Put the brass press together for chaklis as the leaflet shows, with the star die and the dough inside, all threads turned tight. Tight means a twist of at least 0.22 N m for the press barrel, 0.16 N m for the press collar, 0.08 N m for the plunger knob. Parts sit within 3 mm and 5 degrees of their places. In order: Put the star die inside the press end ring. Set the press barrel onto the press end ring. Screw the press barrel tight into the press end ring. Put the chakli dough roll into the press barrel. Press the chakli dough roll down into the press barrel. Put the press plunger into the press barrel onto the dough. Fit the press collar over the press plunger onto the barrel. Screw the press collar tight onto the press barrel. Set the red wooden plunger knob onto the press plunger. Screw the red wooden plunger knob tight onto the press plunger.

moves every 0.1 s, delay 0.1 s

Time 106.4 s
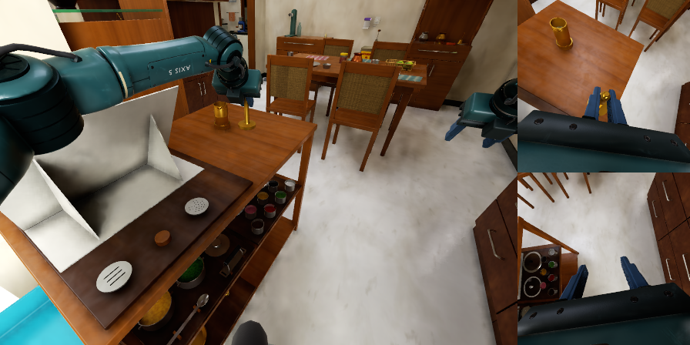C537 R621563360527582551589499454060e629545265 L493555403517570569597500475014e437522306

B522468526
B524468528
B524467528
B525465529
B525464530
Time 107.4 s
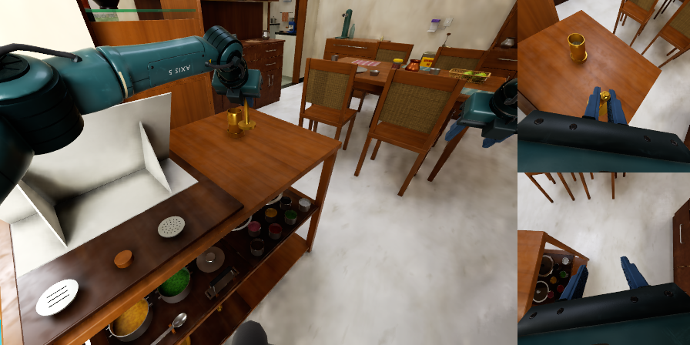C537 R621563360527582551589499454060e629545265 L493555403517570569597500475014e437522306

B528461533
B528461533
B529461533
B529460533
B529460533
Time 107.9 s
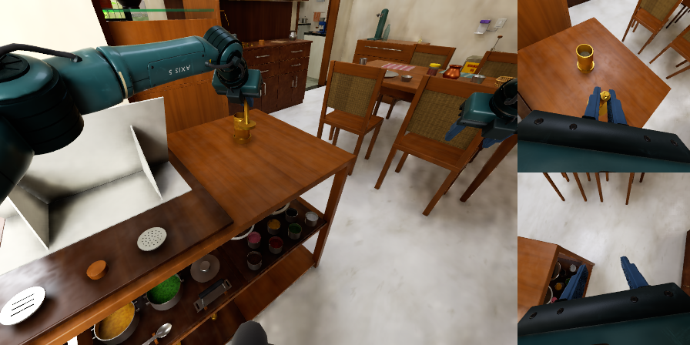C537 R621563360527582551589499454060e628545265 L493555403517571569597500475014e437522306

B528461533
B528461532
B528461532
B527462532
B527463532
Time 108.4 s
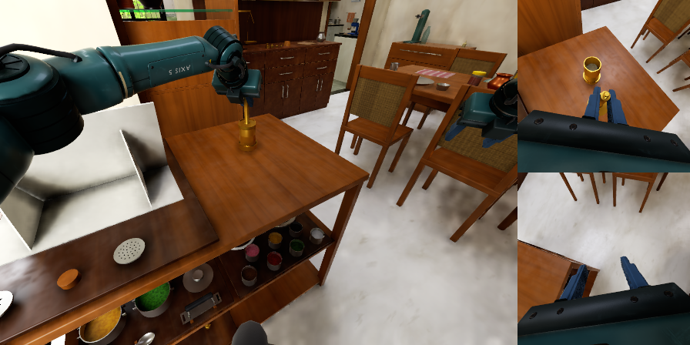C537 R621563360527582551589499454060e629545265 L493555403517570569597500475014e437522306

B526463531
B526464530
B525465529
B525465528
B524467527
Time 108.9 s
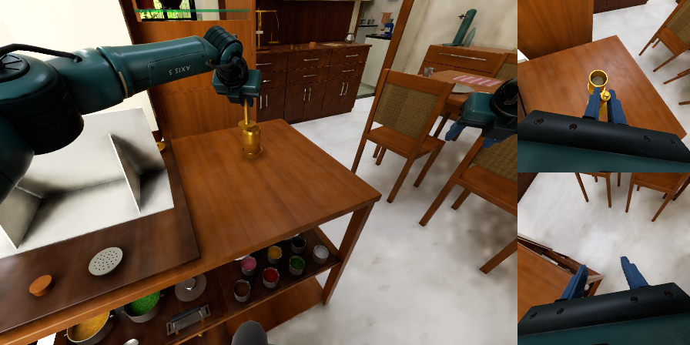C537 R621563360527582551589499454060e629545265 L493555403517570569597500475014e437522306

B523468527
B522469526
B521470524
B520472523
B518474522
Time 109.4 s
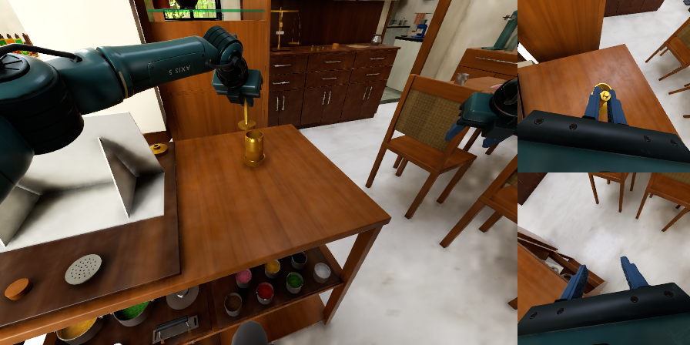C537 R621563360527582551589499454060e629545265 L493555403517570569597500475014e437522306

B517475521
B516476519
B515478518
B514480516
B513482515
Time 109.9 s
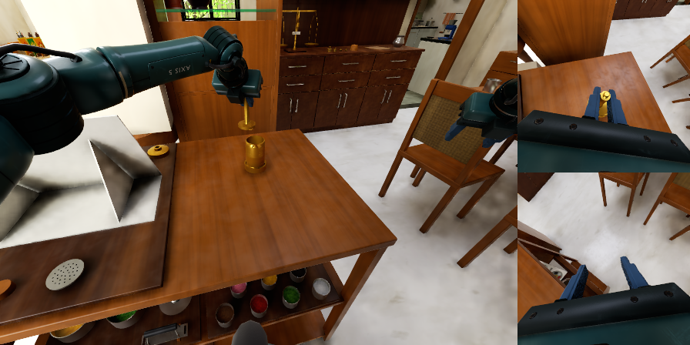C537 R621563360527582551589500454060e628545265 L493555403517571569597501475014e437522306

B511484513
B510486512
B509488510
B507490509
B505492507
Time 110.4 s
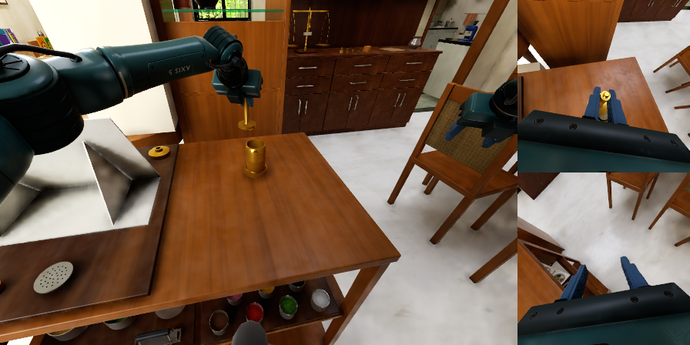C537 R621563360527582551589499454060e629545265 L493555403517571569597500475014e437522306

B504494505
B503496503
B502498502
hold
hold
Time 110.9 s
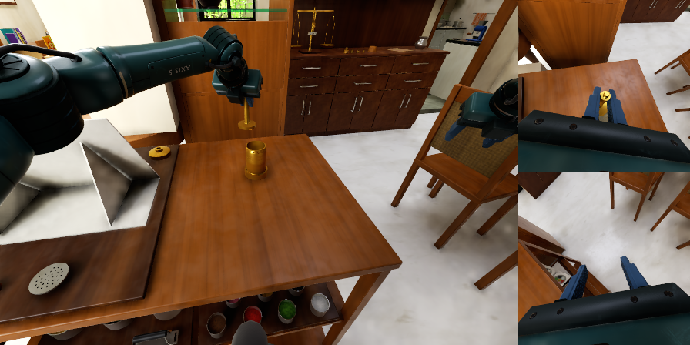C537 R621563360527582551589500454060e628545265 L493555403517571569597501475014e437522306

hold
L501500498
L508506492
L515512485500499500500
L520515481500498500500
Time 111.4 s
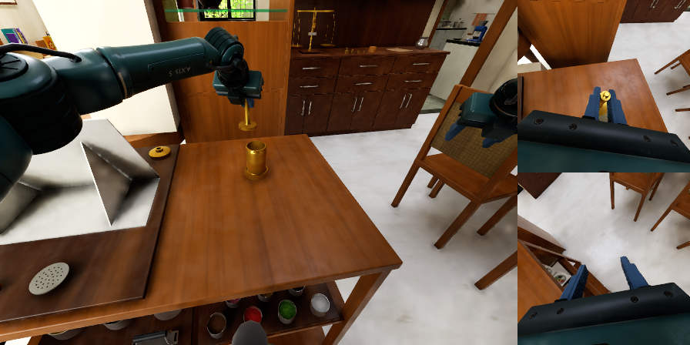C537 R621563360527582551589499454060e629545265 L495556401517570569597500475014e437522306

L520515480
L517513483500499500500
L513510487
L507505492
hold
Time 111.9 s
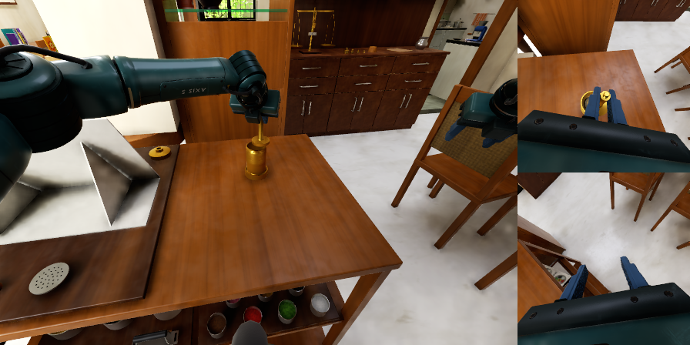C537 R621563360527582551589500454060e629545265 L504564392516570569597500478014e438521306

hold
hold
L494501505
L488503510499500500500
L487505509
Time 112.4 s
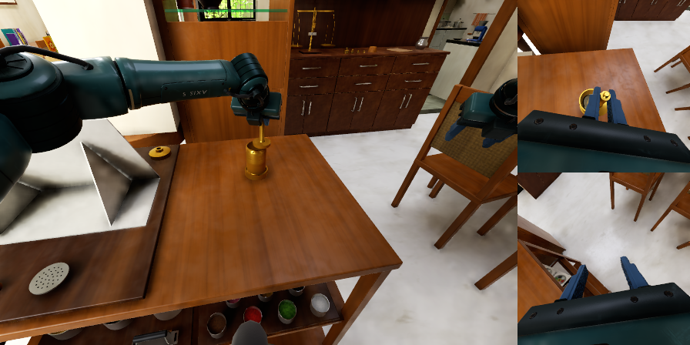C537 R621563360527582551589500454060e628545265 L503565392516571569597501477014e437522306

L492507505
L496508502
L499510501
L500512500
L500514499
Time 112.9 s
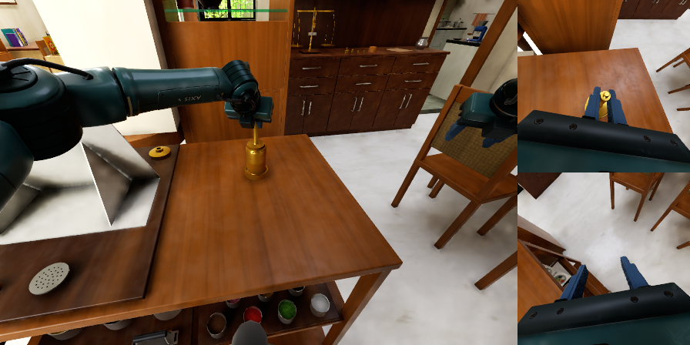C537 R621563360527582551589500454060e629545265 L500569395516571568597500478014e436525307

L500512499
L500508500
L500504500
hold
hold
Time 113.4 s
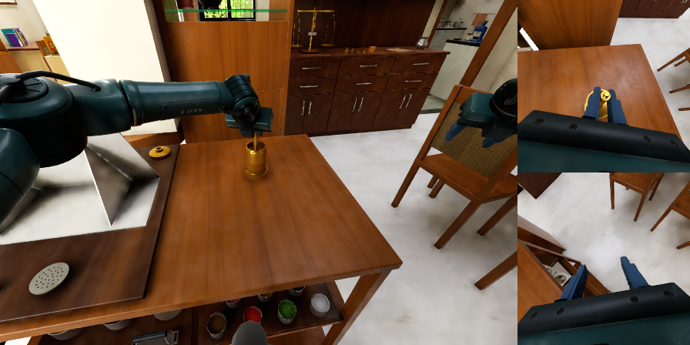C537 R621563360527582551589500454060e629545265 L500575395516571568597500478014e436527307

L500500500500500500520
hold
hold
hold
R500499501 L500499498
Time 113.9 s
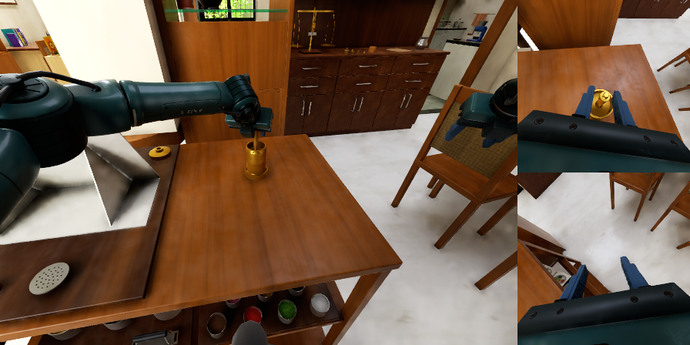C537 R621563360527582551589500454060e629545265 L500575395516571569597500478034e436527307

R503495506503496499500 L498491491
R506491512506492498500 L496483483
R508488515508490497500 L495481472499501500500
R508487516509490497500 L496485465497503501500
R507488514508491497500 L496492457496504501500e477481489
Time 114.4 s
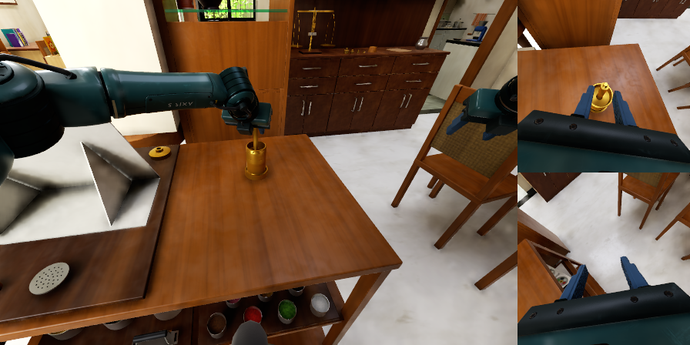C537 R623560364523577559593500463060e629545264 L498569388516571568597500477034e430522305

R506491510506493498500 L496499451495505501500
R503495505 L495503449495506502500
R501498502501499499500 L496504449495507502500
L496503448495507501500
L496502449495506501500e481492488
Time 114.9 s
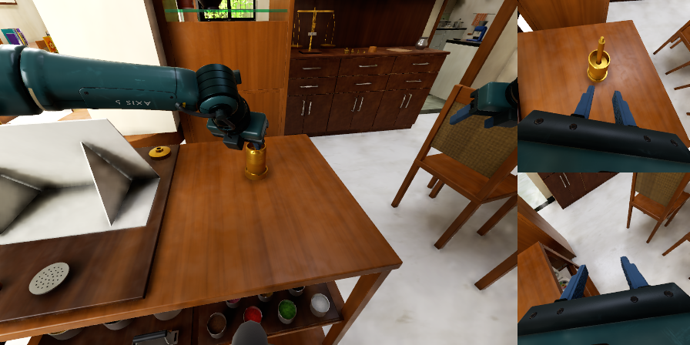C537 R626556369519571568596500473060e629545263 L496568362520577561594501467034e416515299

L496501451495506501500e484489487
L496500456496505501500
L497500464497504501500
L498500473497503501500
L499500485498502501500
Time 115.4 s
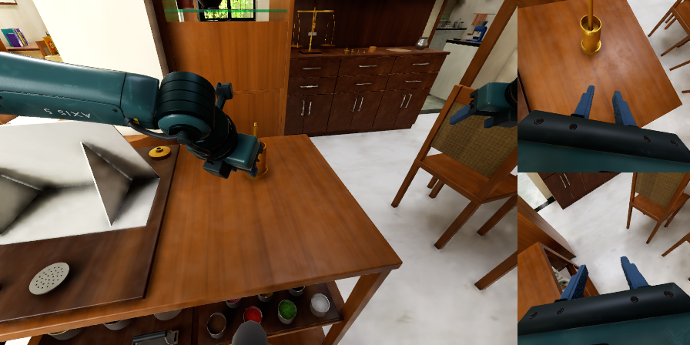C537 R626556369519571568596500473060e629545263 L493568338525581554591500458034e407511293

hold
L500500500
hold
hold
B500501505
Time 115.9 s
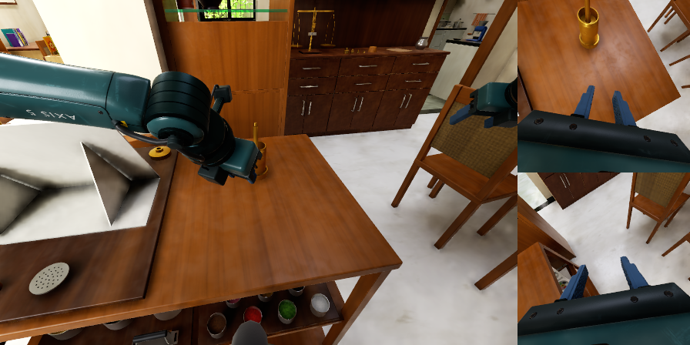C537 R626556369519571568596500473060e629545263 L493568334525582552590500457034e406510292

B501502514
B501504525
B502505535
B502507544
B502508552
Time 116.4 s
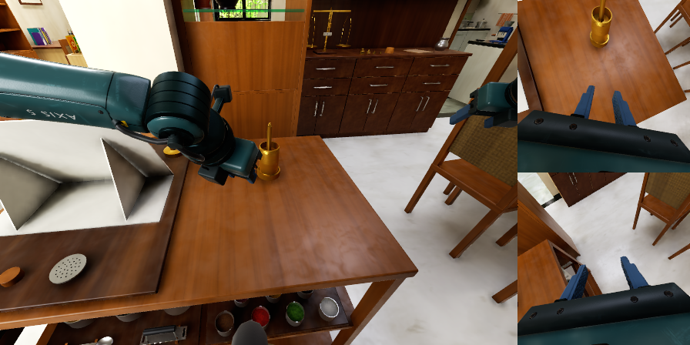C537 R626556369519571568596500473060e629545263 L493568334525582552590500457034e406510292

B502509560
B503510566
B503511571
B503512575
B503512578
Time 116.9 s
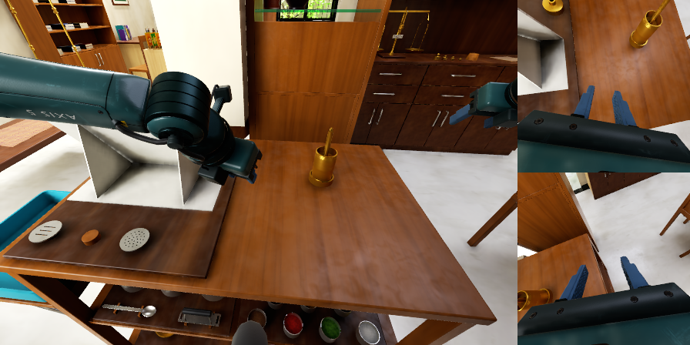C537 R626556369519571568596500473060e629545263 L493568334525582552590500456034e406510292

B503512580
B503512580
B503512578
B503512576
B503511571
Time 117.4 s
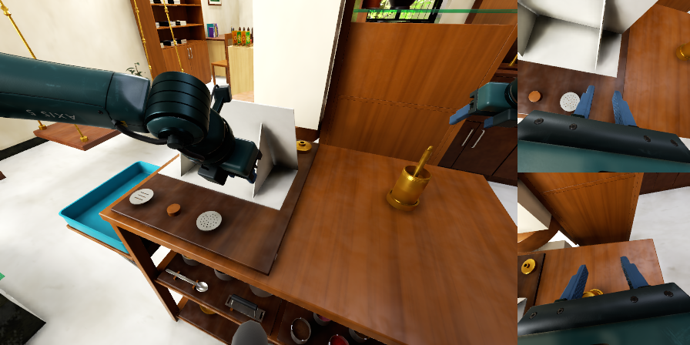C537 R626556369519571568596500473060e629545263 L493568334525582552590500456034e406510292

B503510566
B502509560
B502508552
B502507543
B502505534
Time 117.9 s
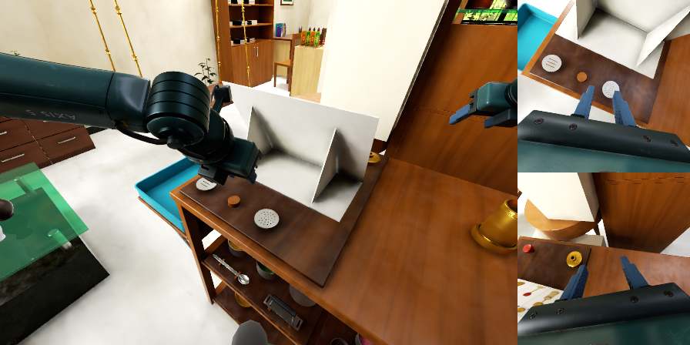C537 R626556369519571568596499473060e629545263 L493568334525582552590500456034e407510292

B501503525
B501502515
hold
hold
hold
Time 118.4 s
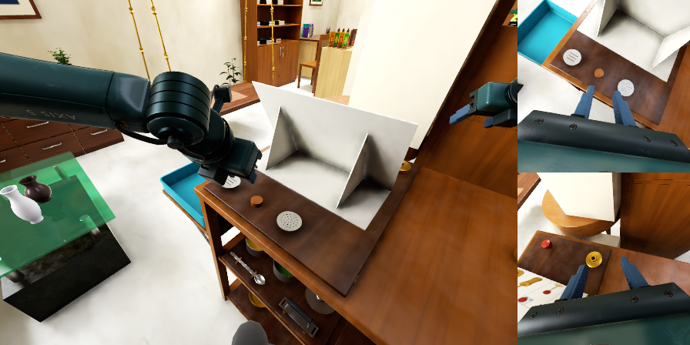C537 R626556369519571568596499473060e629545263 L493568334525582552590500456034e407510292

hold
hold
R497511507498500501503
R494523514496500501516
R491532519494500501500
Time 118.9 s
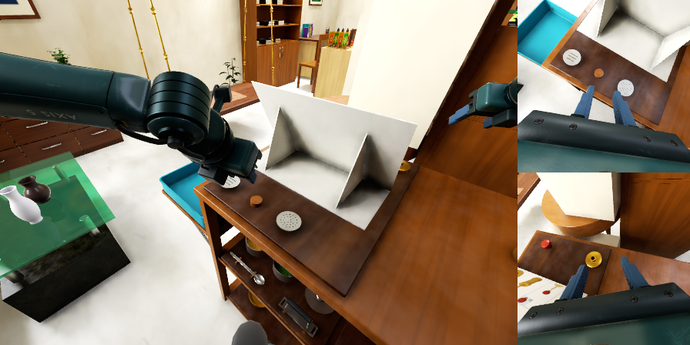C537 R625557370519572567596500473063e629545265 L493568334525582552590500457034e406510292

R489536522492500502519
R487538524491500503500
R486539524491499503516
R487538524492499502500
R488537523493500502500
